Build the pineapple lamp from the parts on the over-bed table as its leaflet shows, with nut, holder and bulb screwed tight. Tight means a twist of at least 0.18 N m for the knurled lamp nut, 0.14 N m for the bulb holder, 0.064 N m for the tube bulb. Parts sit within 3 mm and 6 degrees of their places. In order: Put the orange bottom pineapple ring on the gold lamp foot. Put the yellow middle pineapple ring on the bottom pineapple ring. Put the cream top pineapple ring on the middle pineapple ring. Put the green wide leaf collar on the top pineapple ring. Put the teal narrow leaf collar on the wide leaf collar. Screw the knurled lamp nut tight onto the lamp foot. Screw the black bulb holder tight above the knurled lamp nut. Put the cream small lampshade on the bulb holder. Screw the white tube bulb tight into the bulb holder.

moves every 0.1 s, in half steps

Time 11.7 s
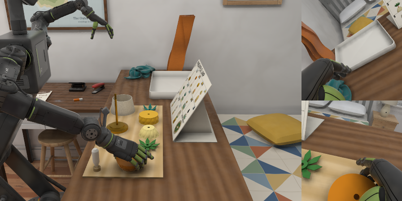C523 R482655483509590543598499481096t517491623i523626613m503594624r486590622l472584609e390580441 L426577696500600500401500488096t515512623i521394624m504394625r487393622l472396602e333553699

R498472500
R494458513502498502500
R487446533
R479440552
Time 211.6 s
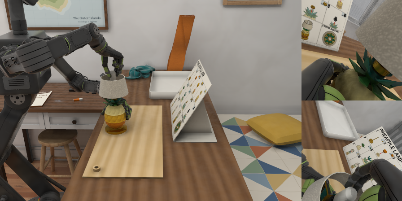C523 R459593554502600502572497569018t514531624i524565625m506563625r490543556l478542551e416555456 L460642556486534407401500514096t515510624i521395624m504398625r488399622l472402606e392638654

R499502494500560502500
R499504494500584502500t502511497i498493498m500495498
R501504494500596500500
R501502494500604500500
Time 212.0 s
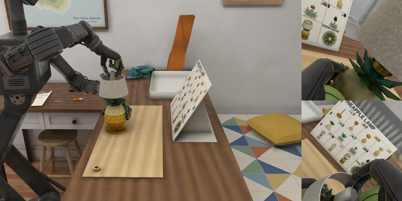C523 R459594554503600501599497513018t515530624i523564625m506562625r490543556l478542551e421548464 L460641556486534407401500514096t515510624i521395624m504398625r488399622l472402606e392638654

R501502492500612500500
R499504494498616500500e564426665
R499504494498616502500e531400677
R499504492498618502500e501390681
